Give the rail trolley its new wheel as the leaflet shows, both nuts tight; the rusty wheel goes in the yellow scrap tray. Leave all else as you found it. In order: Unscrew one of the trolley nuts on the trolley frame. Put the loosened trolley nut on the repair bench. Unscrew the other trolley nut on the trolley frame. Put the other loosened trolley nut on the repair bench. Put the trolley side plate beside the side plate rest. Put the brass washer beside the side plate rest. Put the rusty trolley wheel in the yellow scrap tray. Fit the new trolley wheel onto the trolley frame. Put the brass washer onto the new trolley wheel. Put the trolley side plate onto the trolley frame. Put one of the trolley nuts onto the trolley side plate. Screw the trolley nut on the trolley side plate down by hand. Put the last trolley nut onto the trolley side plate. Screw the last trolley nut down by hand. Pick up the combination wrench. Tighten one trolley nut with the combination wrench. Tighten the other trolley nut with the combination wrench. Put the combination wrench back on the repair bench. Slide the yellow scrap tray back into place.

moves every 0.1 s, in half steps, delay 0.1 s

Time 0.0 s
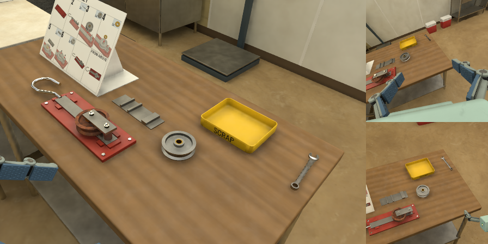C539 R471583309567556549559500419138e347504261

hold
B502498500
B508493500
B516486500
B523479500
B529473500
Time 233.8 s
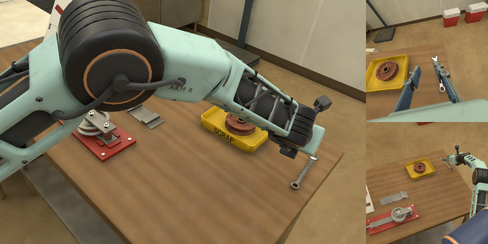C539 R590623390547566558580496440041e486531321

R540550497511506498500e542560473
R520562502506502499500e536556474
R506560503503500498500e526544480
R501546502
R497528502
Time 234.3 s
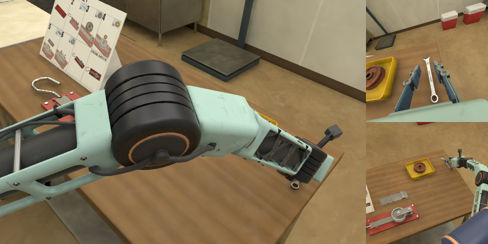C539 R597638390549562561578500437041e497548314

R498514501
hold
hold
R500502500500500500494
hold
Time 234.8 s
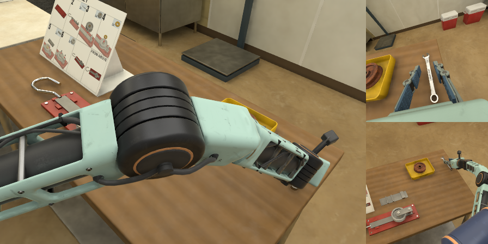C539 R597640390549562561578500437041e498549313

R500504500
R500508500
R500510500500502500500
R503510501
R501510502
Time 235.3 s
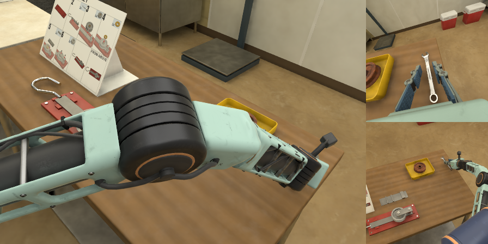C539 R597642389550562561577500437035e498550313

R501512502
R500510500500502500500
R500510500
R500510500
R502510499
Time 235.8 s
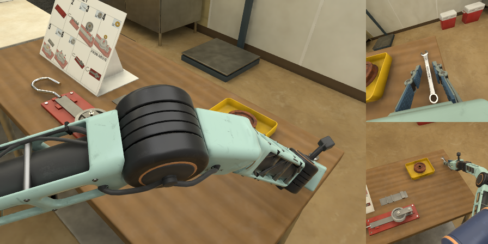C539 R597645390550562560577500436035e499552313

R500500500
R500500500
hold
hold
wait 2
R500500500500500500464
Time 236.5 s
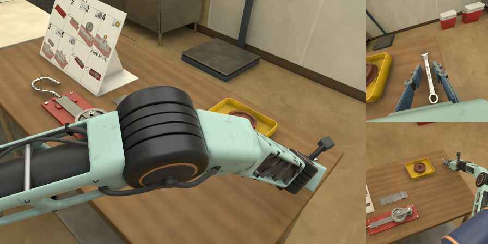C539 R598645390550562560577500436035e499552313

hold
R500502500
hold
hold
hold
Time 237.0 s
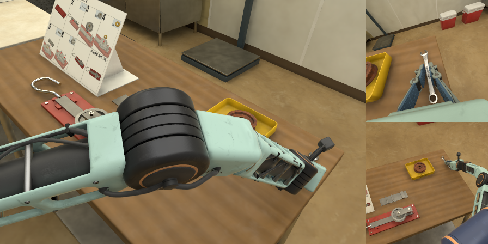C539 R598645390551562561577500436012e499553312

hold
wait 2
R500496500
R500490500
R500470500
R495456503500498500500
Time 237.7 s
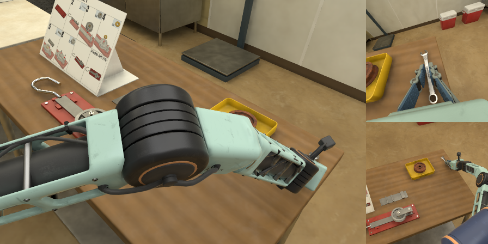C539 R598642390551561561577500436012e498550313

R475452512497492502500
R451460526495484503500
R429476537492476502500
R412494544490470503500
R404500549490468503500
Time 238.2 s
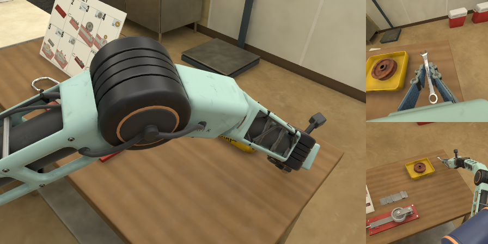C539 R583634397538566565587498450012e492539318

R404500549490468503500
R405500548493468504500
R405502548493468504500
R405500551495466503500
R405500548495466503500
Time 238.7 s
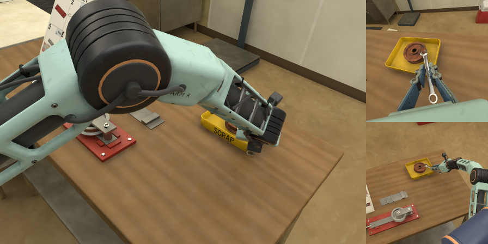C539 R557634411516571568598498479012e486533324

R405500548498466504500
R401500553498464504500
R405500548499466503500
R397500550500464504500
R400500551500466504500
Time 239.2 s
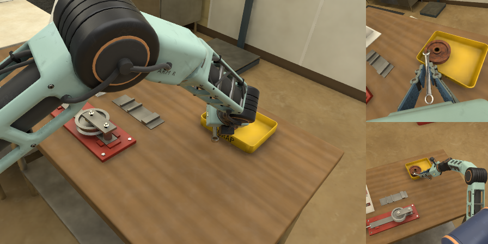C539 R531634425494573568600500509012e482531330

R402500550502466503500
R404500549504466502500
R404498546505466504500
R404498549506466506500
R405498548507468505500
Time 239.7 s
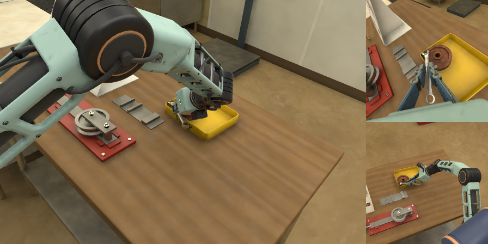C539 R504634438470570564591502540012e481534338

R405498548507468505500e502524527
R407498547509468504500
R407498547509470504500
R411502545509472504500
R427514538509476504500
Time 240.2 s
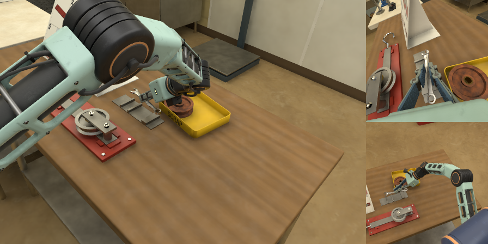C539 R481634451451565558577501564012e480539345

R445524529507480505500
R470526515
R490518503503498501500
R501508497
hold
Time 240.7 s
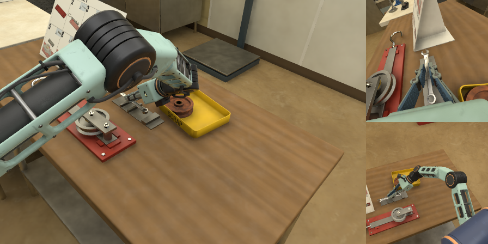C539 R471639456443561555569500572012e481547352

hold
R501500502
R500502504500494500500
R500508504500490500500
R501512502500492500500
R502510499500496500500
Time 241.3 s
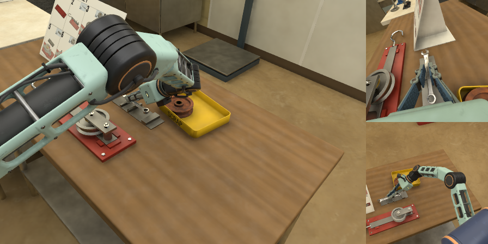C539 R471640457440561552565500576012e481551354

R500506500
R498508501
R500506500
R500504500500500500515
hold
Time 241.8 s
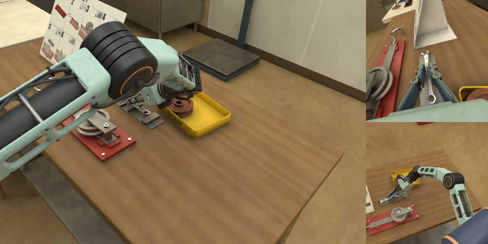C539 R471642457440561551565500576012e481552355

hold
hold
R500496500
R500488500
R500476500499500498500
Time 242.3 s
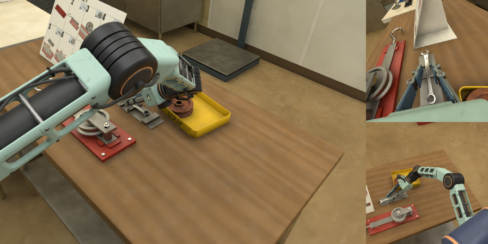C539 R471642457440561551565500576027e481552355

R501460497494500494500
R502454496490500490505
R505470493480502477500
R510496490471502466500
R508504491468502461497
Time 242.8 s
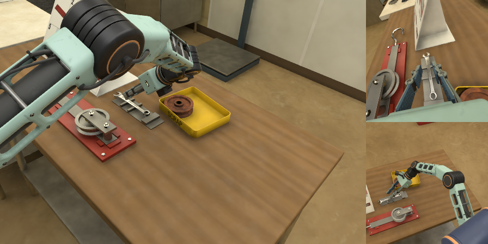C539 R472634456446571546565501576032e474542355

R512504488467504459500
R512502489467504459500
R512502489466502457500
R512504488467504459500
R512506488468504461500
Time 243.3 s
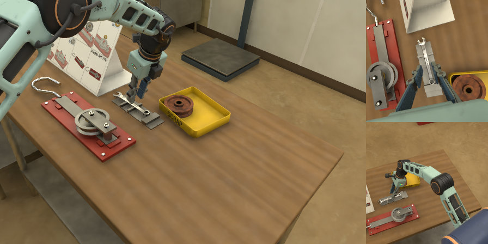C539 R475634452482597518568499574029e449533368

R510524490476502470500
R506542494483502480500
R503540498
R500528500498500497500
R502516499
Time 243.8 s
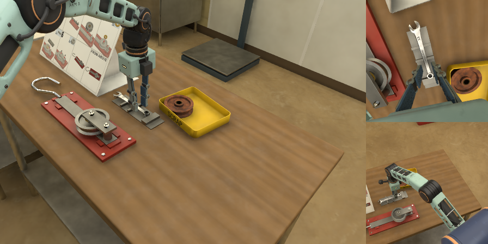C539 R477641451502600502569497572029e442539375

R499512498
hold
hold
hold
R500500500500500500470
hold
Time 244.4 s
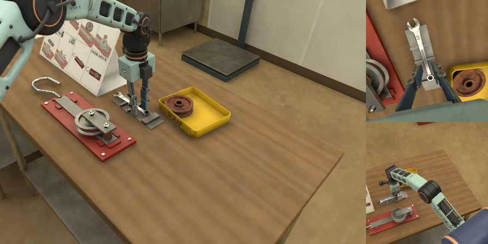C539 R477643450502600502569497572029e442539375

hold
hold
hold
hold
hold
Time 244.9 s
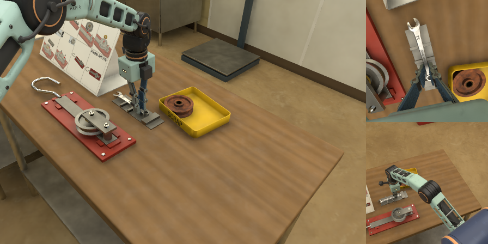C539 R477643450502600502569497572011e442539375

hold
R500496500
R500488500
R500470500
R500446500
R497434502500494500500
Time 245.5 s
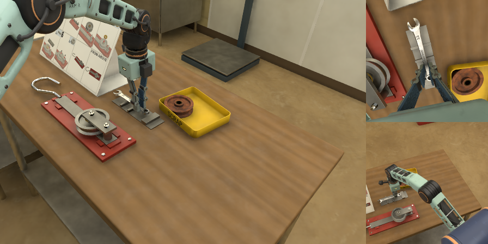C539 R477638450502600502569497572011e441537374

R491434501500484500500
R482446501498472501500
R472462500498460501500
R466478501499446498500
R456490500499434498500
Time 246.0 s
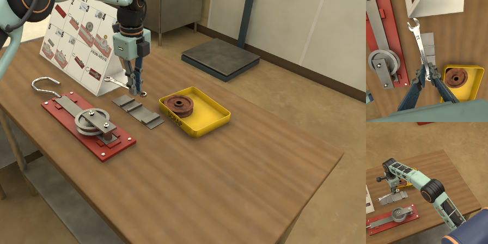C539 R472624451502600502548497588011e439531370

R454496501498428501500
R452500500498426501500
R453500499498426501500e502492492
R452500500498426501500e503494494
R454500501498426501500e500494496
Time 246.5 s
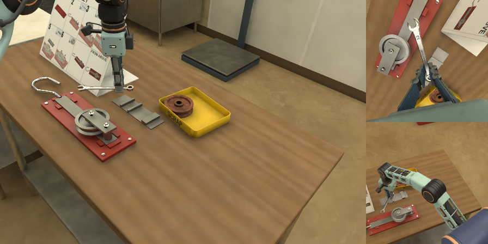C539 R459623451502600502480499598011e438528368

R453500502498426501500e498496497
R452498500498426501500
R453500499498426501500
R452500500499426503500
R452500500499426503500
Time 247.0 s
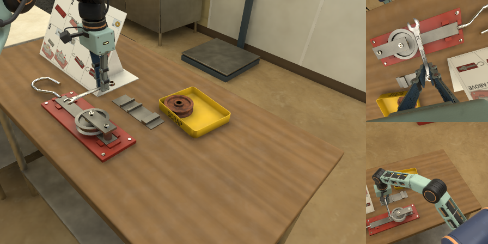C539 R447624451501600501425500566011e437527368

R452500500500426500500
R452500500500426500500
R452498500498426501500
R454500501498426501500
R454500501501426502500
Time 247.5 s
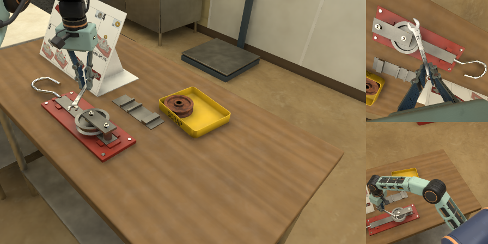C539 R432624451500600500400500493011e436527368

R453500499501426502500
R461506500500438500500
R468518500498454501500
R482526501498472501500
R494528501500488500500
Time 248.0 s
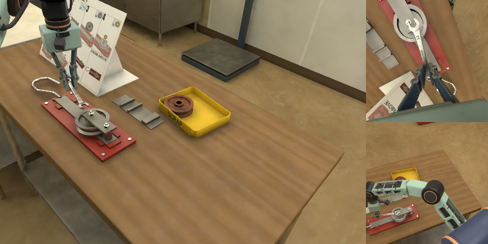C539 R422626452500600500418500443011e436528370

R499524498
R500514500
R500504500
hold
hold
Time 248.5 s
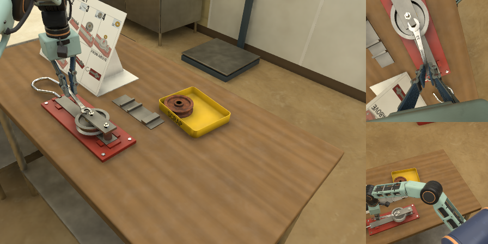C539 R422631452500600500421500438011e436530371

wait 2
R501500497500498500500
R501500495500494500500
R500498493500494500500
R500498493
R504500495
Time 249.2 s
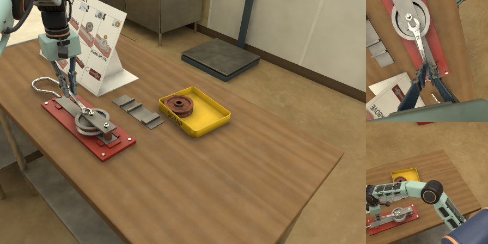C539 R422631450500600500423500436011e436529370

R509500499500502500500
R511500503500506500500
R511500503499510498500
R511500503497510499500
R513500502497510499500
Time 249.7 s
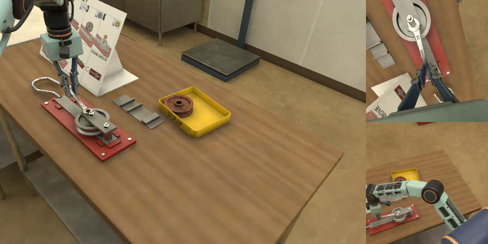C539 R423631451500600500420500440011e437530370

R513500502499510498500
R513500499499510498500
R513500499499510498500
R515502498499510498500
R515502498499510498500
